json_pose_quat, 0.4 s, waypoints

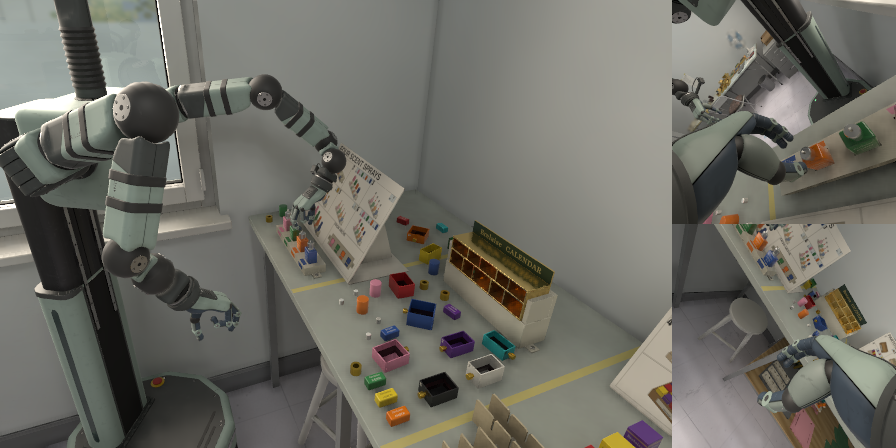R 383 -240 100, 0 -1 -100, 74 68 -1, 48, tips 13 9 105, 20 69 105, 6 70 105, -8 33 55. L 469 228 112, -2 4 -100, 66 76 2, 31, tips 14 -16 105, 20 -60 105, 5 -60 105, -9 -34 55. Base. Camera 710 -904 708, -11 88 -46, 99 14 2
{"right": {"position": [0.383, -0.240, 0.100], "rotation": [0.000, -0.403, -0.915, 0.003], "gripper": 0.048, "thumb": [0.013, 0.009, 0.105], "index": [0.020, 0.069, 0.105], "middle": [0.006, 0.070, 0.105], "ring": [-0.008, 0.033, 0.055]}, "left": {"position": [0.469, 0.228, 0.112], "rotation": [0.017, -0.349, -0.937, -0.014], "gripper": 0.031, "thumb": [0.014, -0.016, 0.105], "index": [0.020, -0.060, 0.105], "middle": [0.005, -0.060, 0.105], "ring": [-0.009, -0.034, 0.055]}, "base": [0.000, 0.000, 0.000]}

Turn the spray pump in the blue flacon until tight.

{"right": {"position": [0.384, -0.239, 0.100], "index": [0.020, 0.068, 0.105], "ring": [-0.008, 0.034, 0.055]}, "left": {"position": [0.490, 0.229, 0.113], "rotation": [0.124, -0.146, -0.971, -0.141], "gripper": 0.029, "thumb": [0.013, -0.018, 0.105], "middle": [0.006, -0.060, 0.105]}}
